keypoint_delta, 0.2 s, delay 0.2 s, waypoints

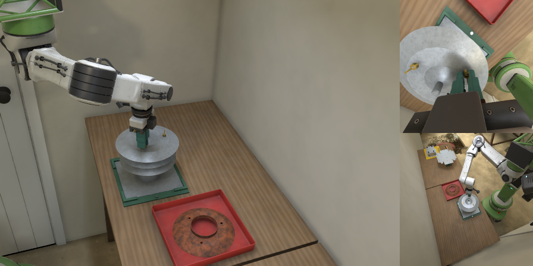R -147 840 1099, 0 100 0, -32 0 -95, 12. Base. Camera 1044, 4 58 81, 100 -6 0

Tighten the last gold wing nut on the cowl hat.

R500500500499500496501500505
